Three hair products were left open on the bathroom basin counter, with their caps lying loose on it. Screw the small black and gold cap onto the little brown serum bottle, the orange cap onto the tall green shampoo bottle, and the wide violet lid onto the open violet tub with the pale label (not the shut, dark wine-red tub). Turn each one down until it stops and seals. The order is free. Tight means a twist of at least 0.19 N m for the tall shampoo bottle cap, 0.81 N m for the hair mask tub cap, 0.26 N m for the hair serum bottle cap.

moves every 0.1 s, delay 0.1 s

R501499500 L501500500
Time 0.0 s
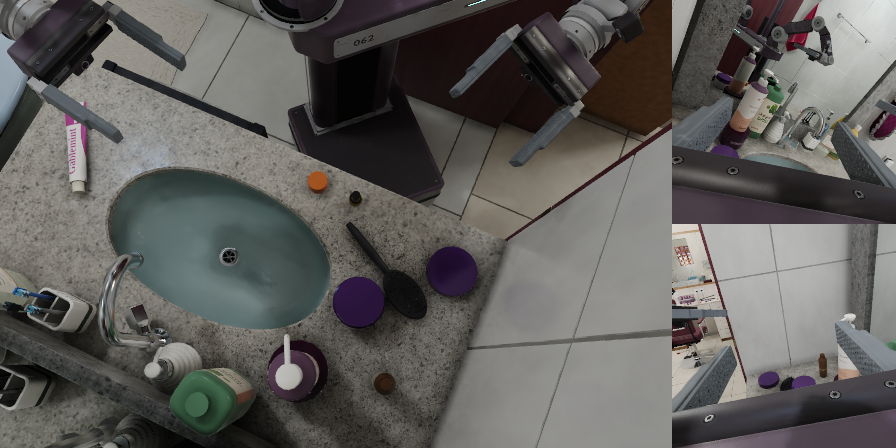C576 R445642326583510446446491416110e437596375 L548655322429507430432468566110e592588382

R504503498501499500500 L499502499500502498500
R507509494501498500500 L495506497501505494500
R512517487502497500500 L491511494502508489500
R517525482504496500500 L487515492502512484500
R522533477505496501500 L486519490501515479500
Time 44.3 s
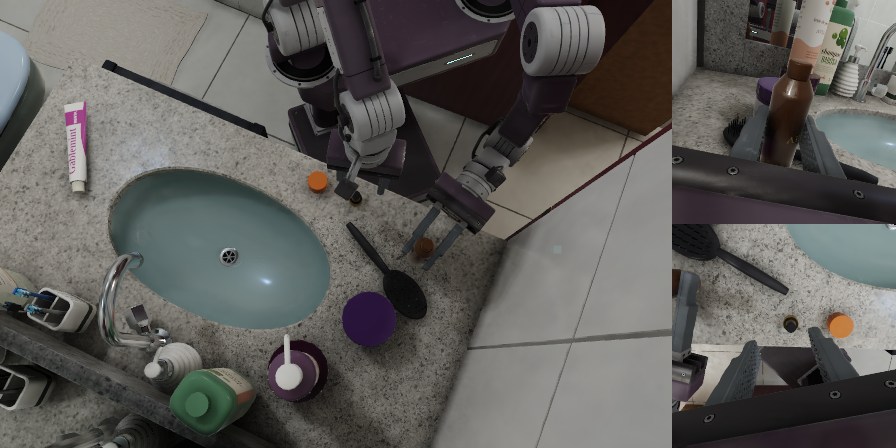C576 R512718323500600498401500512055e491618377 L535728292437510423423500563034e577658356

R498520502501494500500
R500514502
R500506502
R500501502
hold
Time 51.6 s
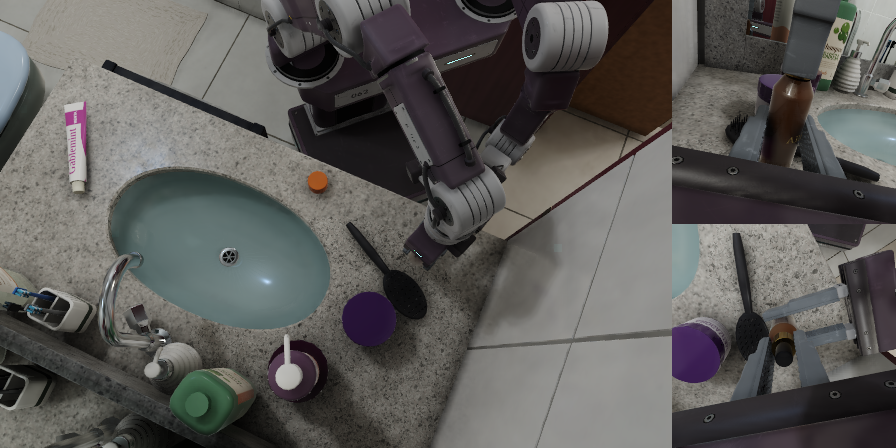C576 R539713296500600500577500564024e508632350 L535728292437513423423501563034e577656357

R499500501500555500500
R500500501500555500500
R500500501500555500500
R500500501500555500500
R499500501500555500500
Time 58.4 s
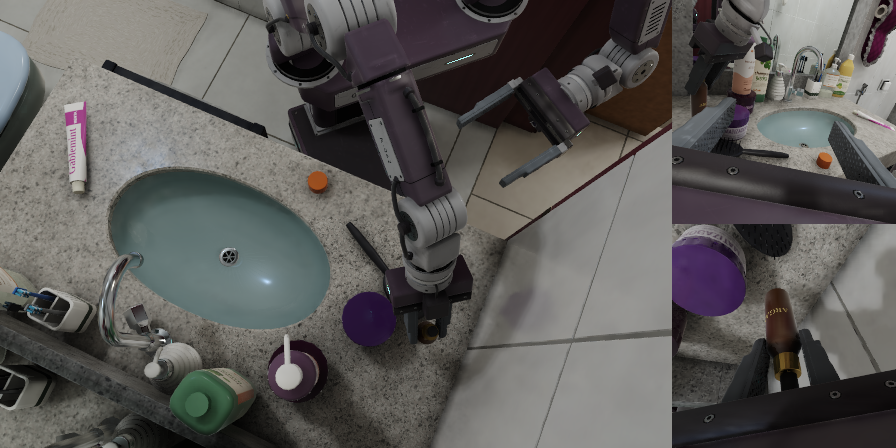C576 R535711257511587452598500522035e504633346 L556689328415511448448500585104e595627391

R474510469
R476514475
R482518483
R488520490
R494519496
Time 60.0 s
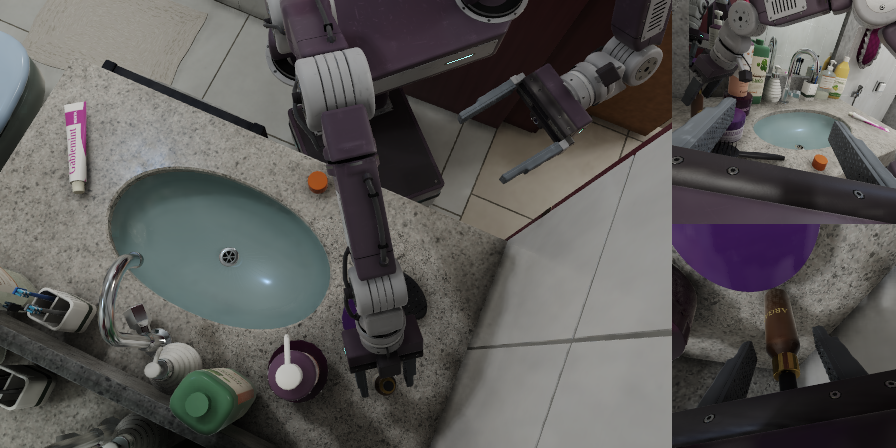C576 R522727240511587451597500523064e500646332 L556688328415511449449500586104e595627391

R497481511 L489501495
R496470517 L483501492
R494461522 L479501490
R493452527501504498500 L480501489
R491446528501509494500 L484502491
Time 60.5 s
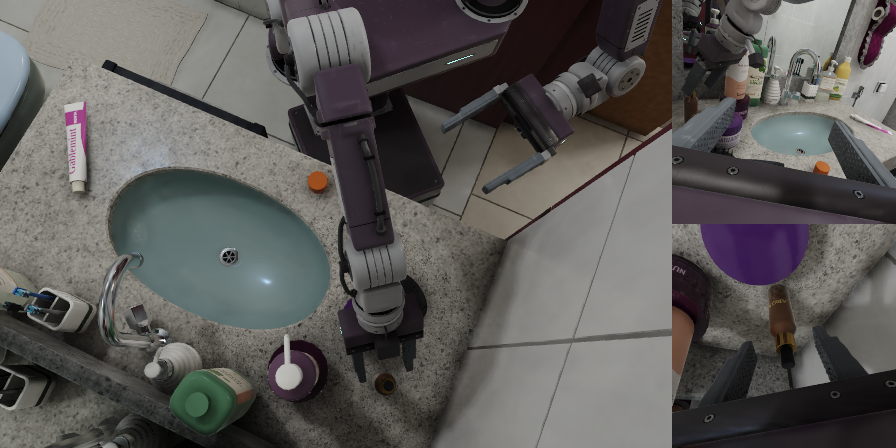C576 R520713247511586451598500522064e498637339 L548689324414510449449500586104e592627389

R487443523501519487500 L488501494
R481442517501529480500 L491500496
R473443511501536475500 L495500498
R467446507502541471500
R463452505502543468500
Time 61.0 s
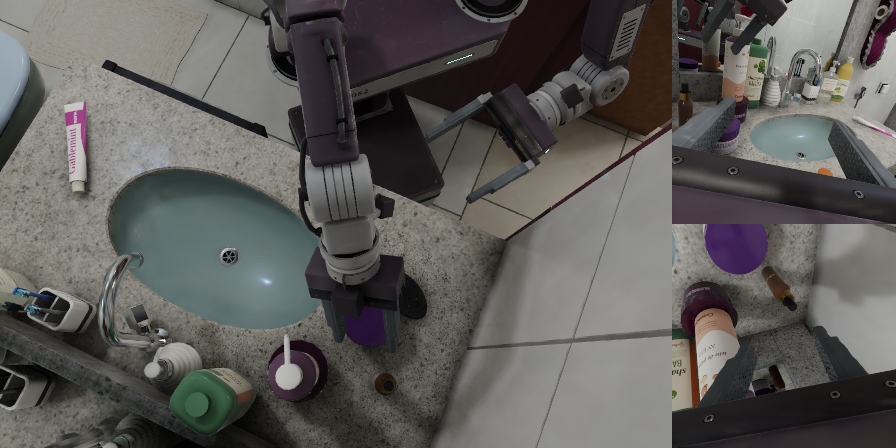C576 R510682257515582445591467475064e491625356 L543690321415510449449500586104e589628386

R460458503502544468500
R457467502502544468500
R456476502503543468500
R454485500504543468500
R454493498504544468503
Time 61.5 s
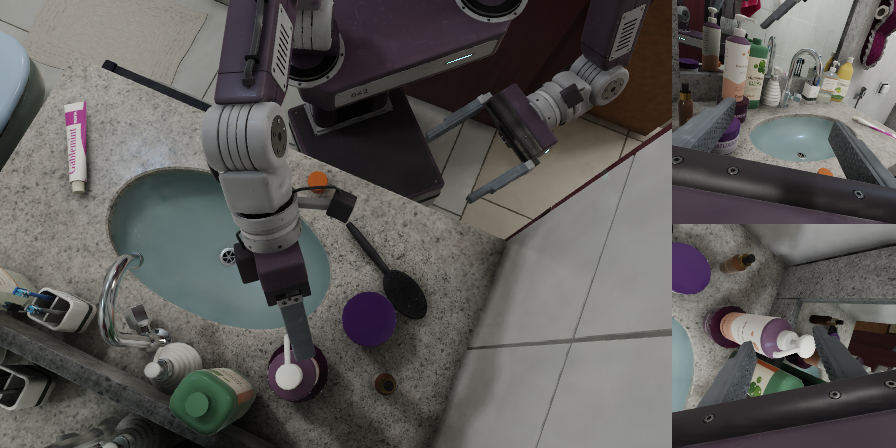C576 R487664258515576437513435425064e484621364 L543690321415510449449500586104e589628386

R455499497504544468500
R456503495503543467500
R460505492502541467500
R465507490501539468500
R473509489500534471500
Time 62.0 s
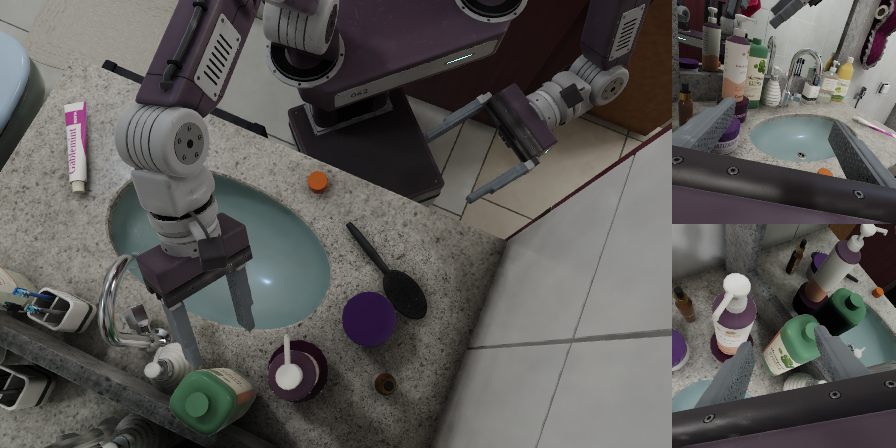C576 R464665254509573432423462449067e478623361 L543690321415511449449500586104e589628386

R479509487500529474500
R484511485499522479500
R490513484499516485500
R495512487499509492500
R499508490499504497500
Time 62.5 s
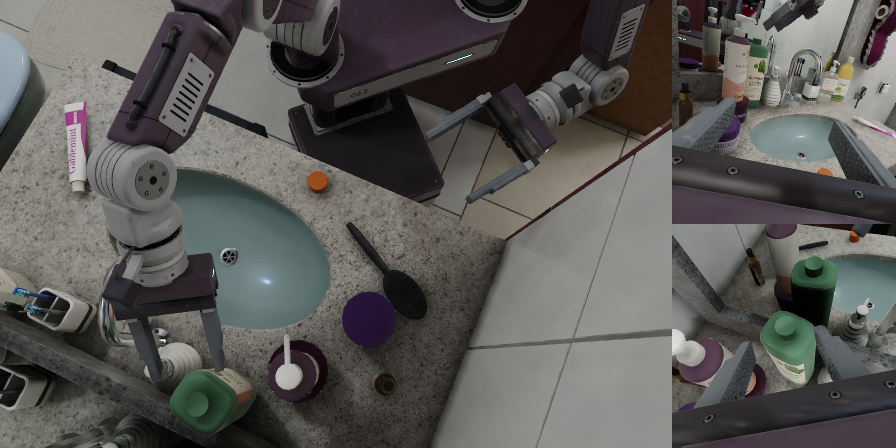C576 R454672246508570429401499488067e473627355 L543690321415511449449500586104e589628386

R501504496
hold
hold
R500498502500500500500
hold
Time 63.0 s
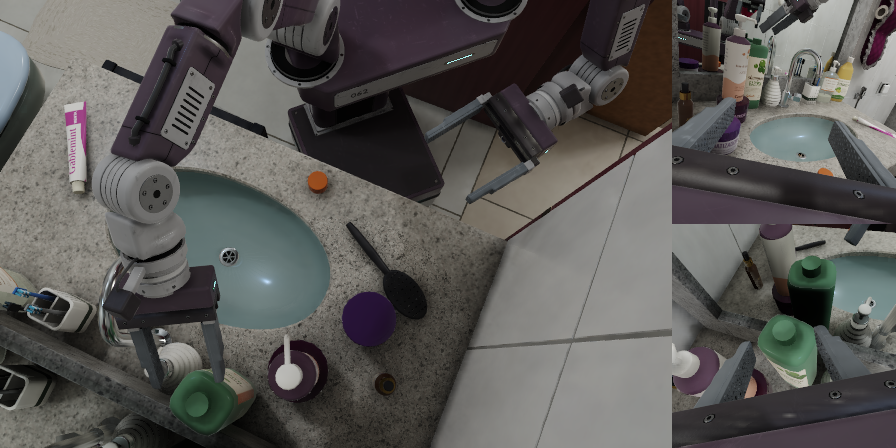C576 R454674244507569428401500490067e472628352 L543690321415511449449500586104e589628386

hold
hold
hold
R501498502
R502498502
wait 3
R501505495
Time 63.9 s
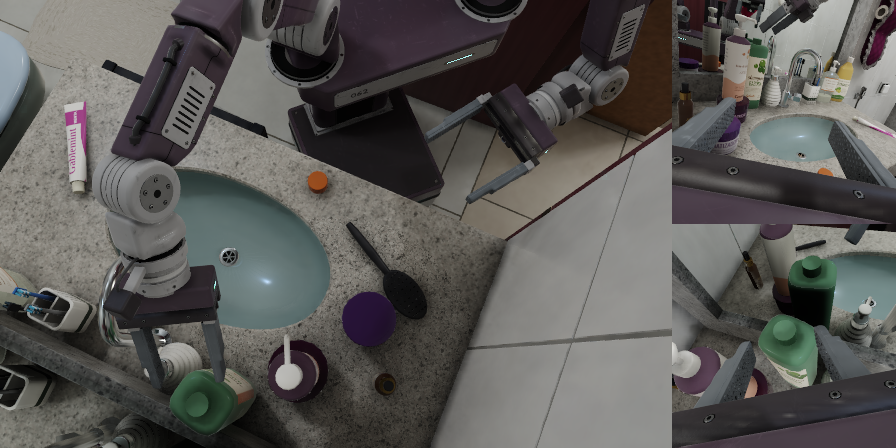C576 R454674244507570428400500490067e473628352 L543690321415511449449500586104e589628386

R503511489
R503516484
R503517482
R502514486
R501508491
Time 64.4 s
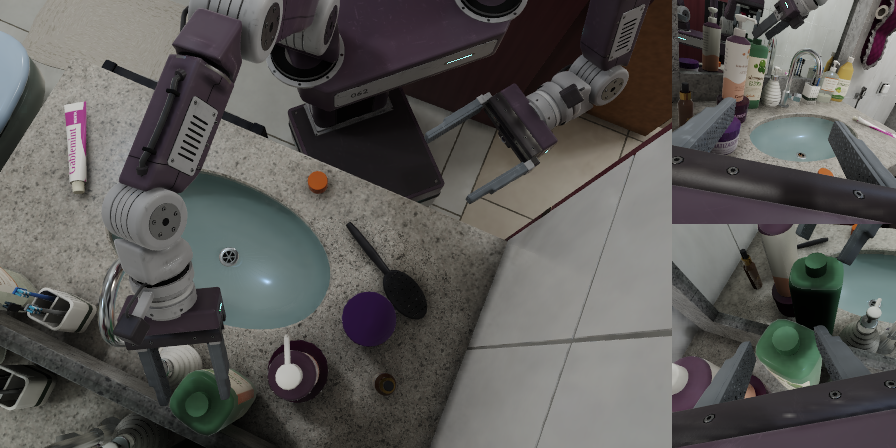C576 R455682236507570429401500490067e471633345 L543690321415511449449500586104e589628386

R501503496
hold
hold
R501498502500500500460
R501499502500500500460
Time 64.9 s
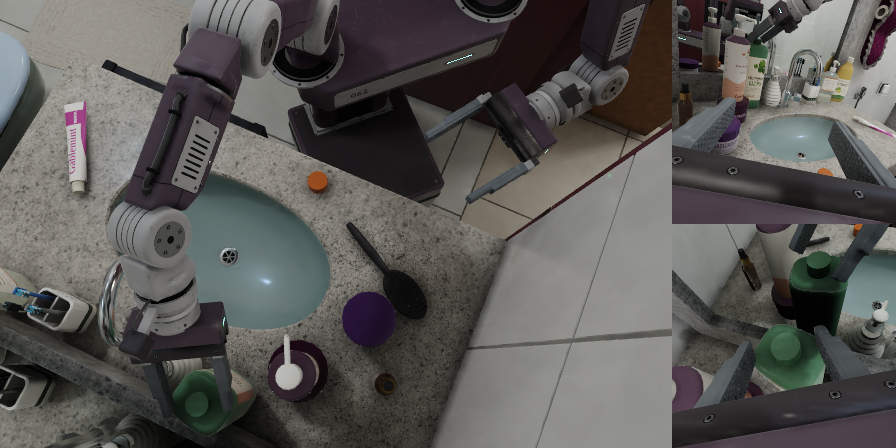C576 R455683234507570429400500490067e471634344 L543690321415511449449500586104e589628386

R501499501500500500460
R501498501500500500460
R501499502500500500488
hold
hold
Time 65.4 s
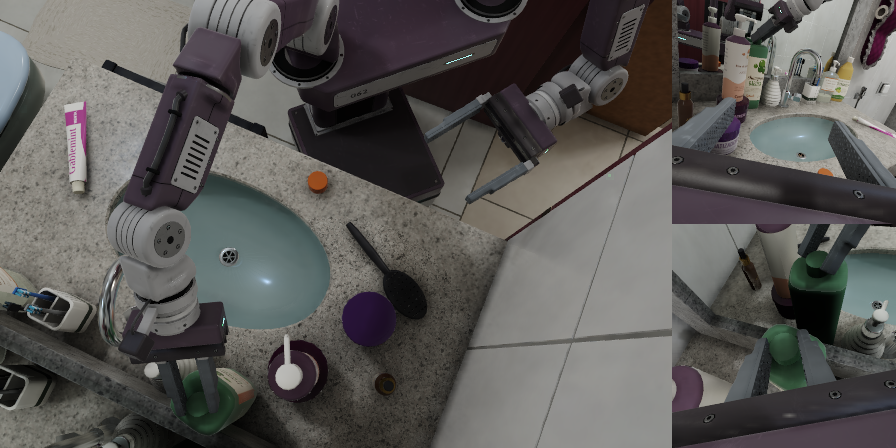C576 R455683234507570429400500490031e471634344 L543690321415511449449500586104e589628386

hold
R501497501
R501491501
R502483502
R504470506498498500500
R506462512497497500500
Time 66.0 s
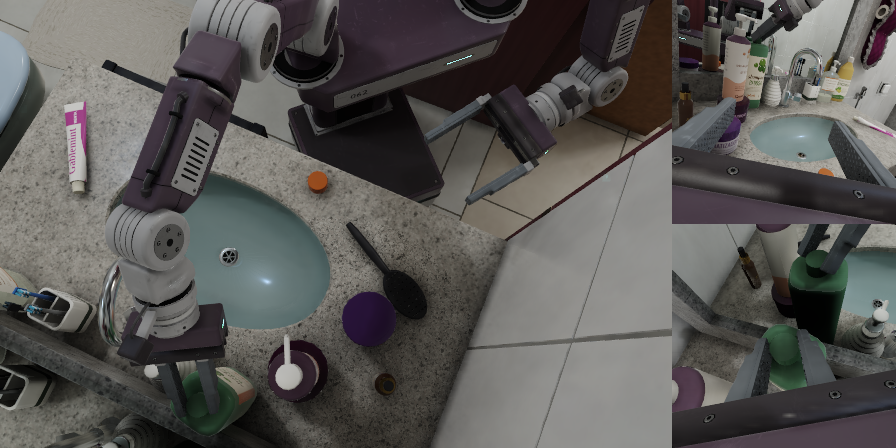C576 R456682234507571430400500490031e471635343 L543690320415511449449500586104e589628386

R506458526497495500500
R505462537498492501500
R505472546499489501500
R508482550500487501500
R518489550500485500500
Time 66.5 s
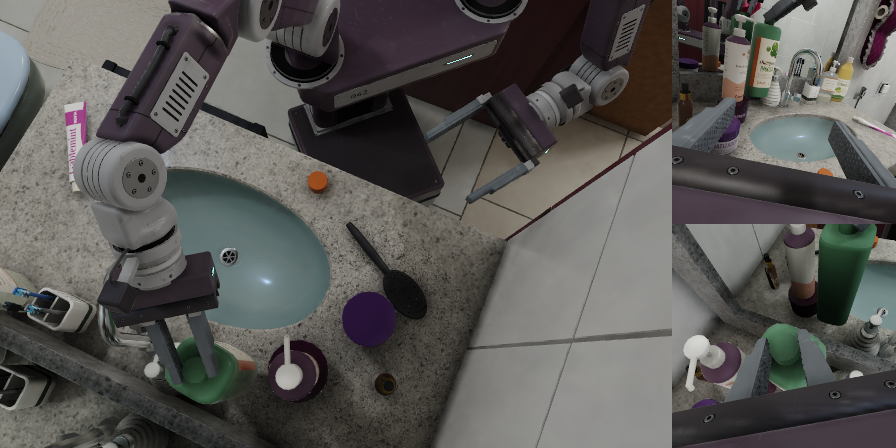C576 R458665248516570430403500478031e472627355 L543690321415511449449500586104e589628386

R528493547500483500500
R538496543500482500500
R543498539500481500500
R545500537500481500500
R545502535500481499500
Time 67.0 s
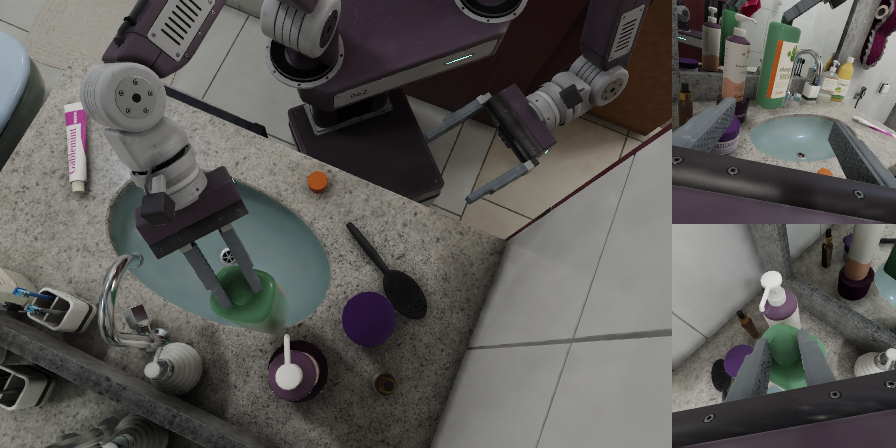C576 R474663271536570439414500449031e478620371 L543690321415511449449500586104e589628386

R546503535500482499500
R546503535500482499500
R547504535500482500500
R547504534500483500500
R546505533500484499500
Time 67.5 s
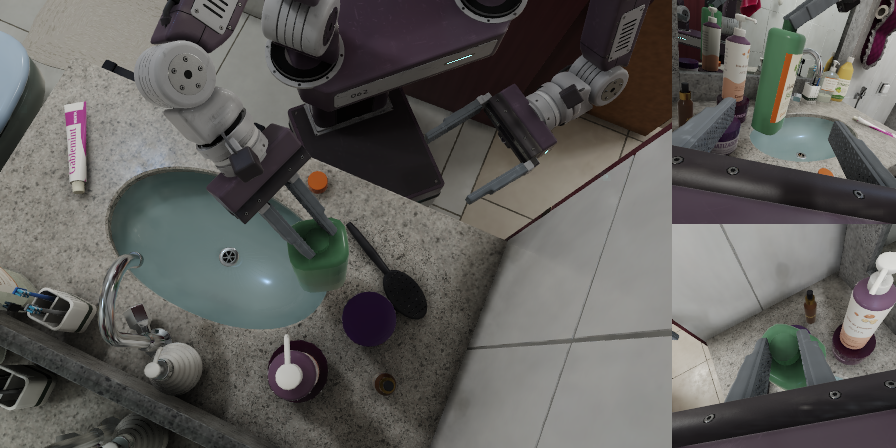C576 R498667289554570454435500424031e484618380 L543690321415511449449500586104e589628386

R544505532500485499500
R540505531500486499500
R535505529500487499500
R530506525500489499500
R526506522500491499500
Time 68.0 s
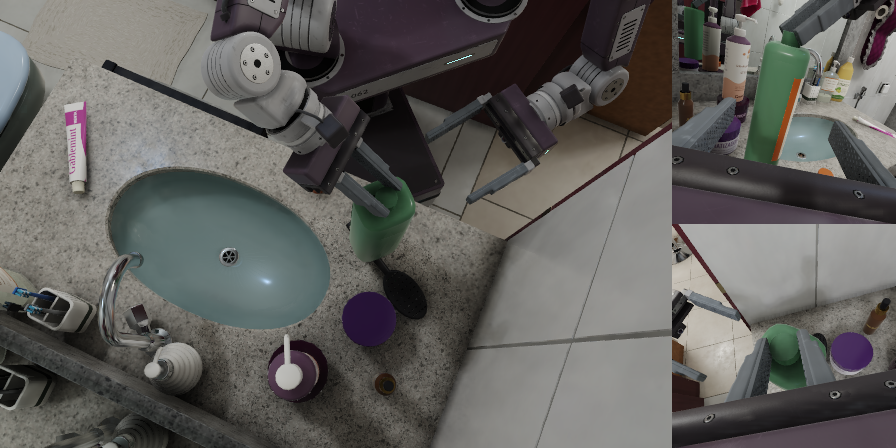C576 R521671304565570469457499409031e486617388 L543690321415511449449500586104e589628386

R521505519501493500500
R517505516501494500500
R512504513500496499500
R508501510500497499500
R504499507
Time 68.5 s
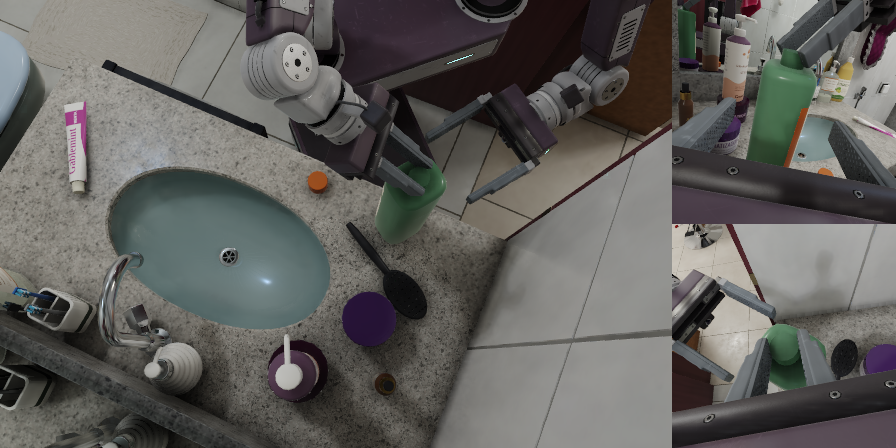C576 R532675312568570477469500405031e486617391 L543690321415511449449500586104e589628386

hold
R500497501499500499500
hold
L499499501
R499496502 L494500498
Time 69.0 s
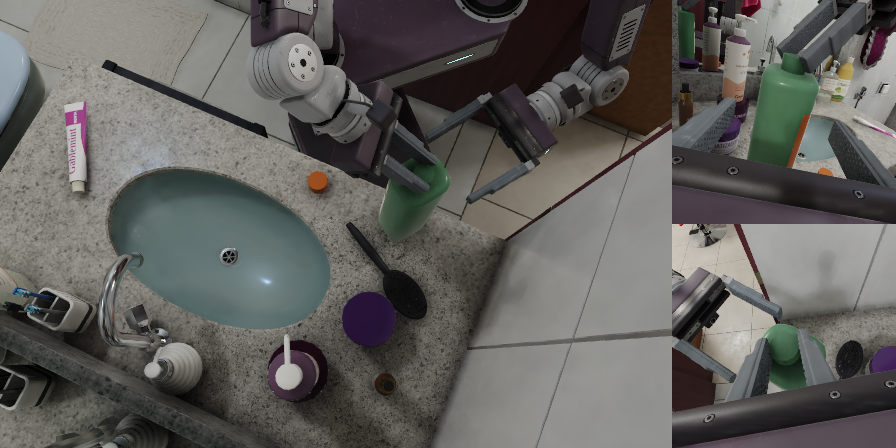C576 R533676314568570479470500404031e486617391 L543690321415511449449500586104e589628386

L487501494
L479501489
L475502486
L476503487
L480502489
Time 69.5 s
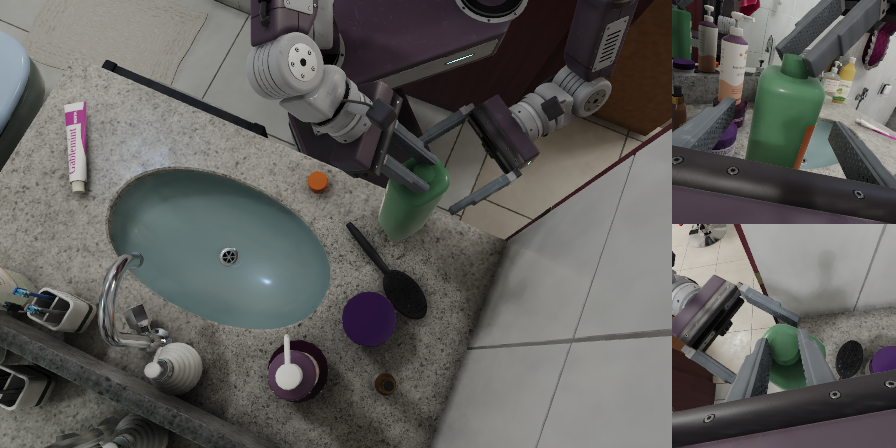C576 R533676314568570479470500404031e486617391 L535691316414511449449500586104e584629383

L485500493
L490500496500500500460
L495500499500500500460
L498499501500500500464
L500499502
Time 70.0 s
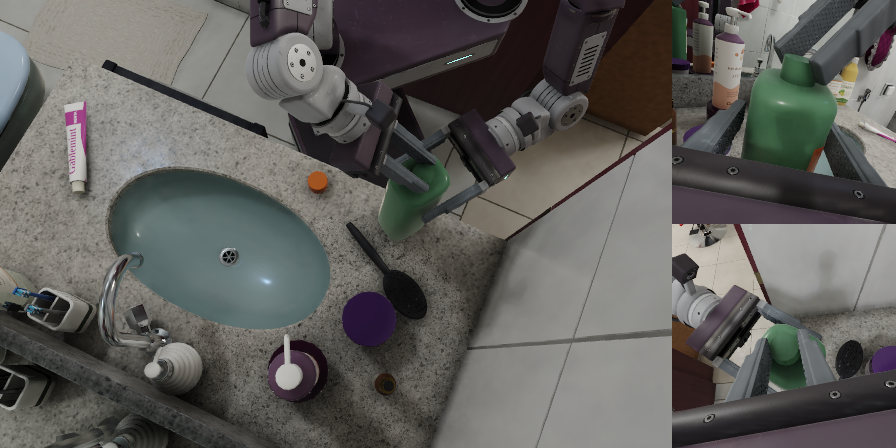C576 R533676314568570479470500404031e486617391 L527692311414511450449500586069e581631380

R501499502500500499536
hold
L500498502499500500490
L500495501499500501490
R498499503 L500496502499500501490
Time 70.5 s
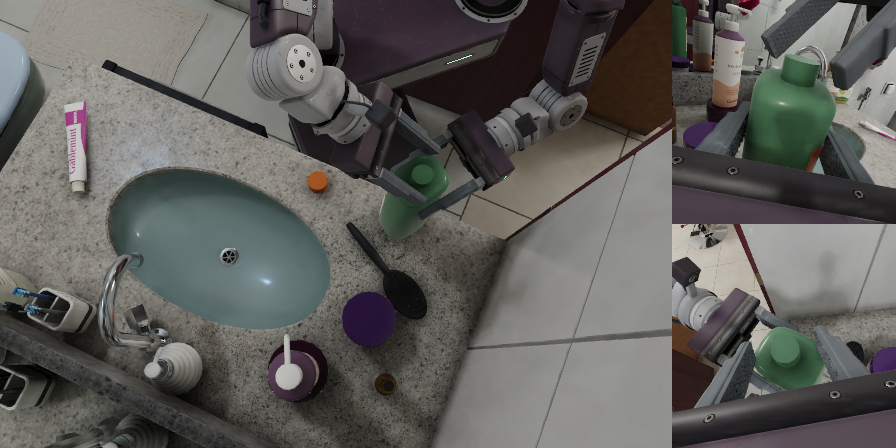C576 R533676313569569479470500404067e486617391 L527692311414511449449500586068e580631379

R493493504 L500496502499500500490
R487487506499499501500
R478480509496497503500
R471478511493492505500
R469488512484481512500
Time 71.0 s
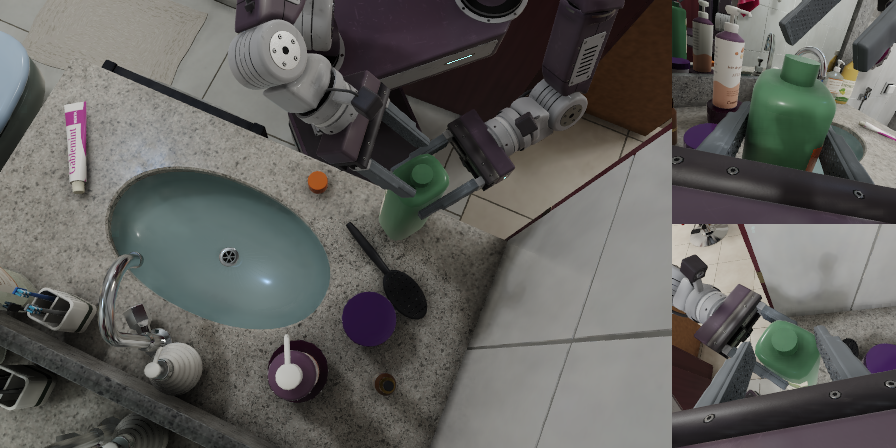C576 R527671315568570479472497404067e487617393 L527692311414511449449500586067e580631380

R471503511476470519500
R476512510473464522500
R480515508473461522500
R482517508475459521500
R483519508477458520500
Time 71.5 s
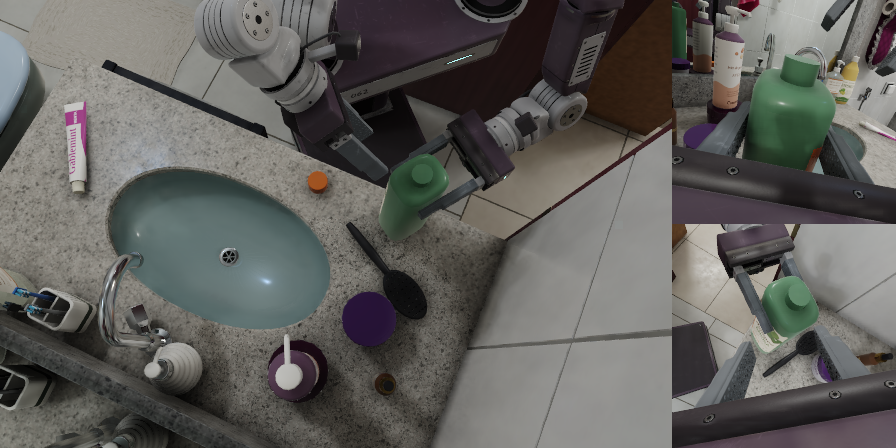C576 R512673320554582480539456419067e488618396 L527692311414511449449500586067e580631380

R484519508479457520500
R485518507481455519500
R487519507482454518500
R488519507483453517500
R489519507485452516500
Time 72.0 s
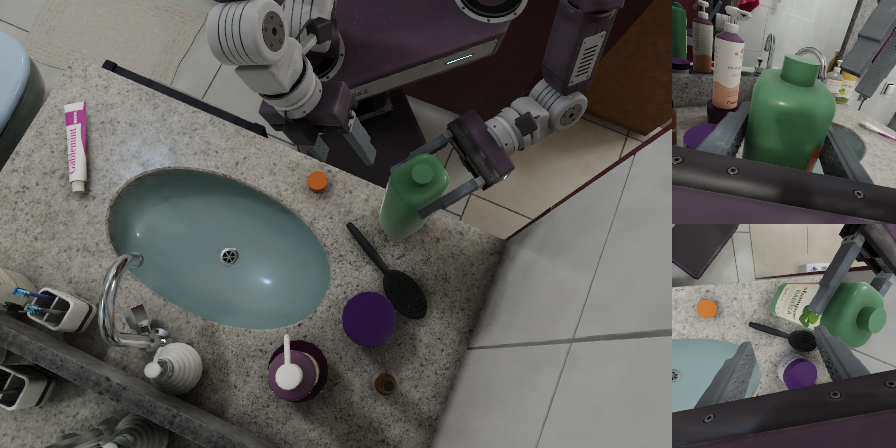C576 R504683323539591485590459487067e488618396 L527692311414511449449500586067e580631380

R491519508487452515500
R492519508488451514500
R492519507488450513500
R492520507490450512500
R493520508492449512500
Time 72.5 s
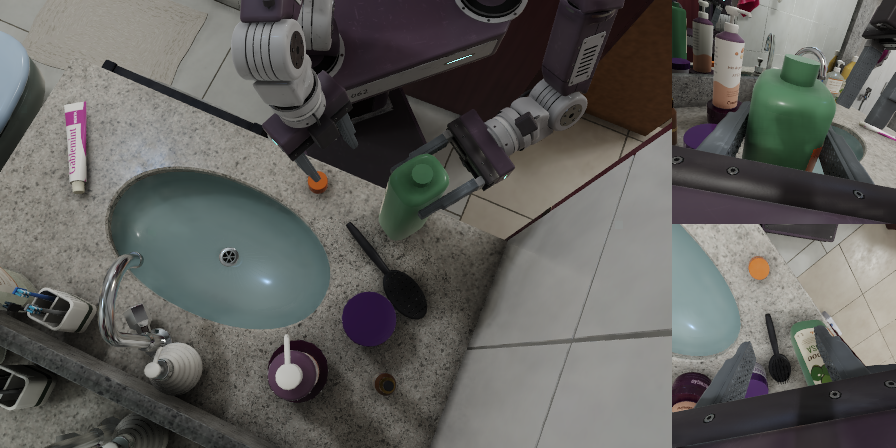C576 R499694326524597491567490573067e487618396 L527692311414511449449500586067e580631380

R493519508493448511500
R494520507494448510500
R494521507495449509500
R494522508496449508500
R494523508497449508500
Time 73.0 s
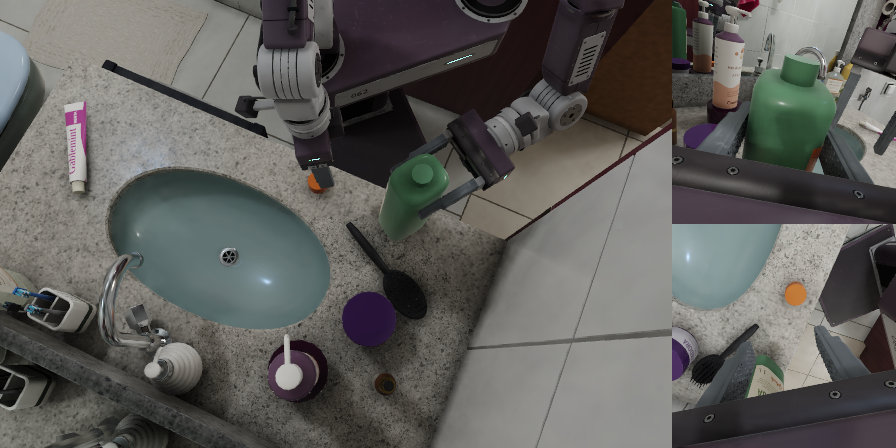C576 R495706329512599496478506597067e486617393 L527692311414511449449500586067e580631380

R495524507498452507500
R496525506500457506500
R497527506500463505500
R498528504500474503500
R498526503500485502500
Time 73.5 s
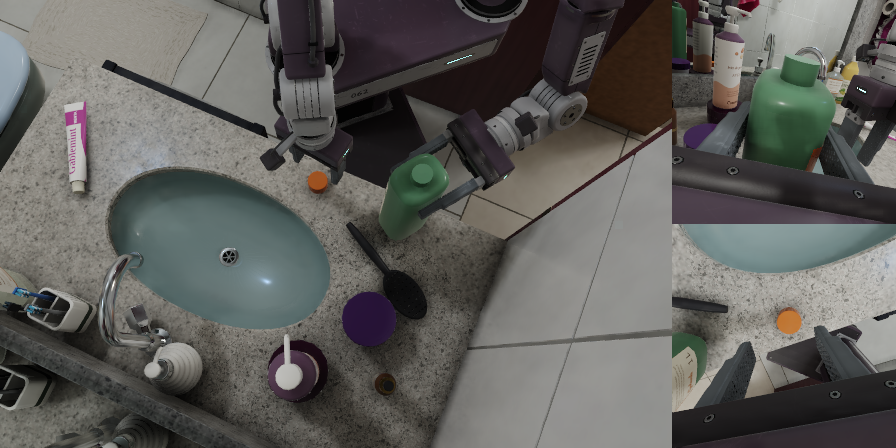C576 R493722332501600500409501542067e487617384 L527692311414511449449500586067e580631380

R499520503500493501500
R500513503499497500500
R500506502
R500501502
hold
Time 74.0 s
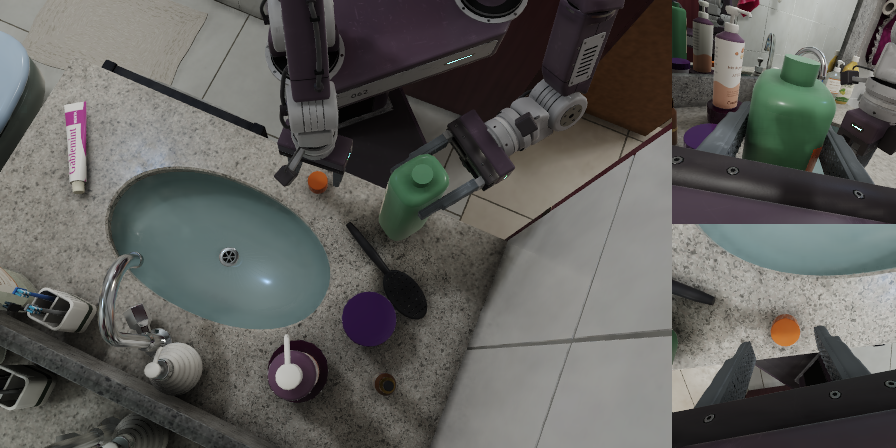C576 R492730333500600500405500533067e487618379 L527692311414511449449500586067e580631380

hold
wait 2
R500499501
R500500500
hold
hold
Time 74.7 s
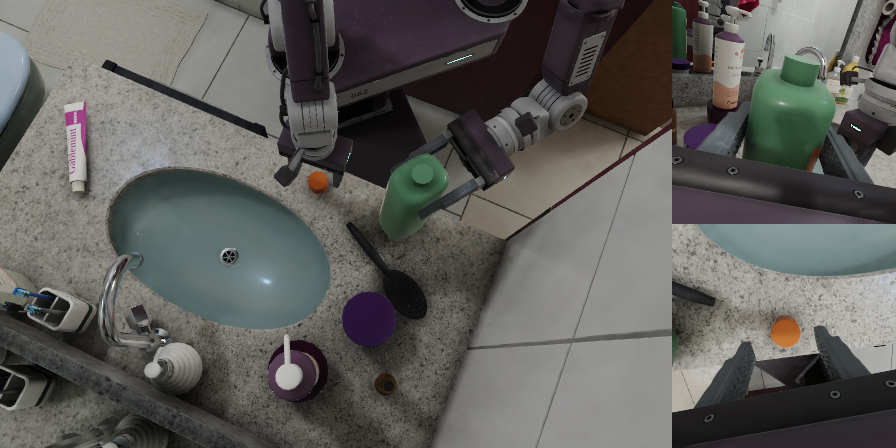C576 R492730333500600500406500533067e487618379 L527692311414511449449500586067e580631380

hold
R500508503
R500518504
R500524503
R500525502
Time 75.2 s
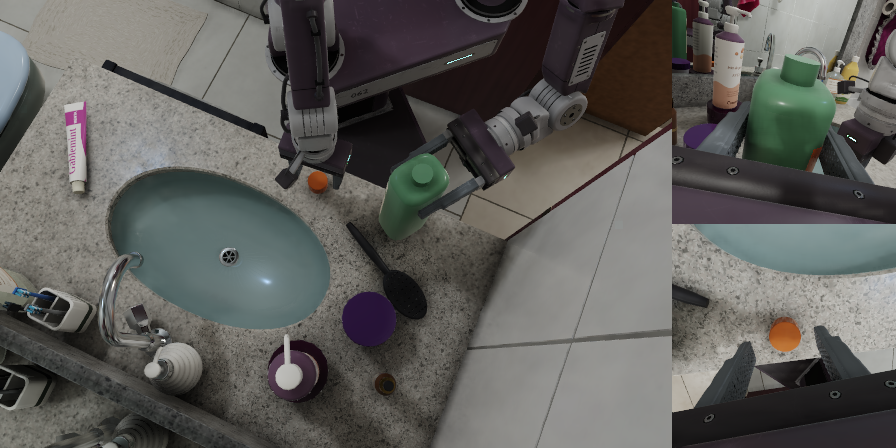C576 R492736333500600500406500533067e488618375 L527692311414511449449500586067e580631380

R500521502
R500514503500500500465
R500506502
hold
hold
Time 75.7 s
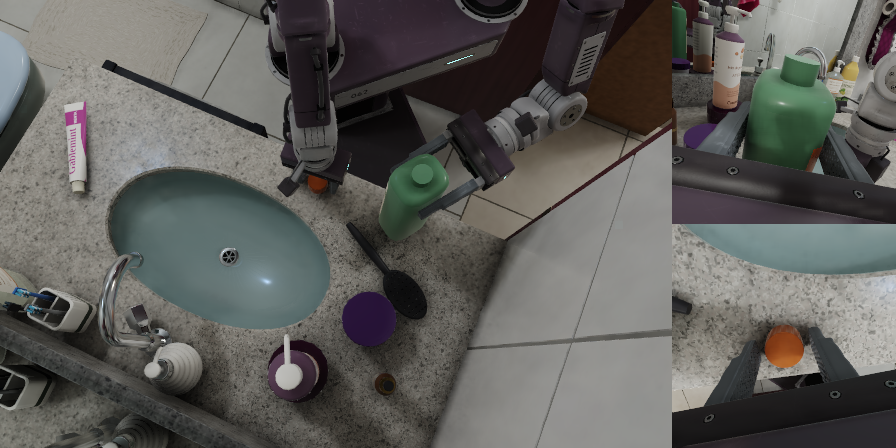C576 R492744333500600501406500533040e489621365 L527692311414511449449500586067e580631380

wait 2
R500498501
R500490501499500500490
R501481501
R501469500500500500500
R501459497502500500500
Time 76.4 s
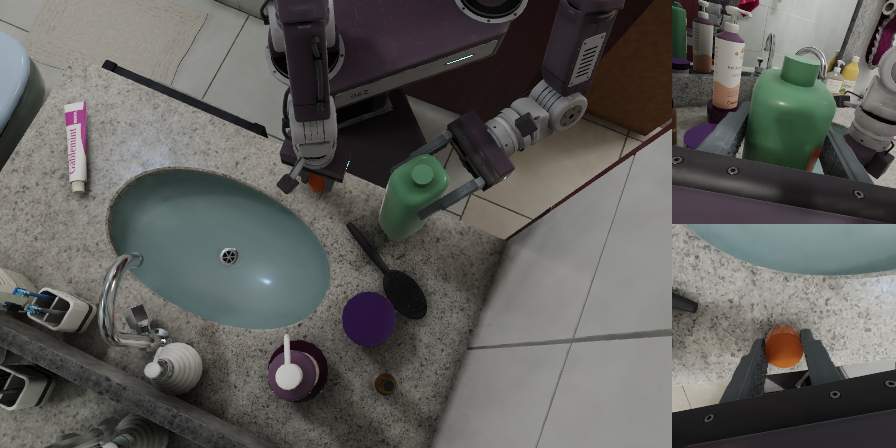C576 R492739333500600500406500533037e488619374 L527692311414511449449500586067e580631380

R502451492503500501500
R505446487504499502500
R507443483504497502500
R509443482503496502500
R512444482502494503500
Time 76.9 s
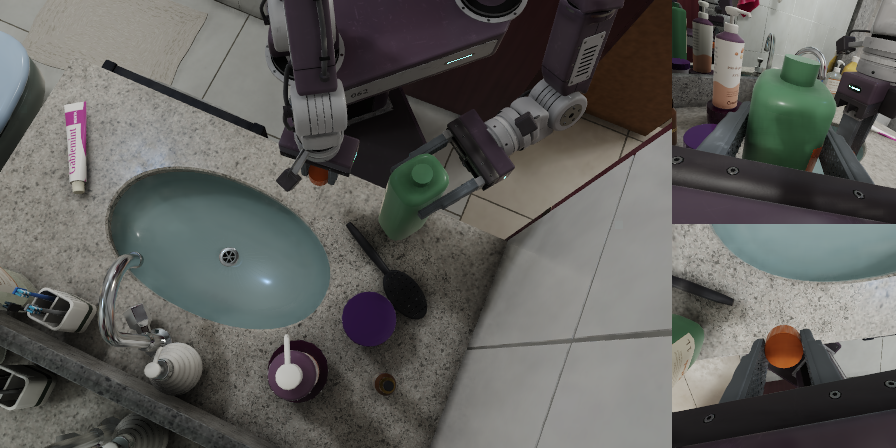C576 R494714327498600504405497531037e487618381 L527692311414511449449500586067e580631380

R515444483502492503500
R519445484501490502500
R522446484500489501500
R528448486499488500500
R534452488498487498500
